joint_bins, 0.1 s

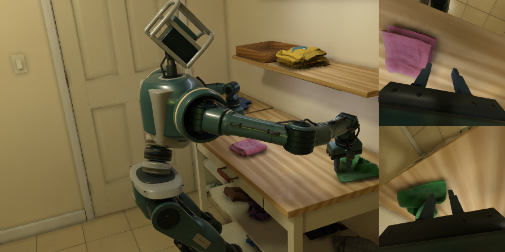R joints 78 52 -88 80 92 -67 -50, 555 -294 836, 16 23 -96, -96 26 -10, 32. L joints 53 60 -59 119 74 -95 59, 387 251 848, 1 -4 -100, -10 99 -4, 49. Torso joints 347. Base. Camera -376 -1358 1524, 30 89 -33, 93 -35 -9

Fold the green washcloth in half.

127 127 128 127 128 129 129 74 128 128 128 128 128 128 128 115 128 128 128 128
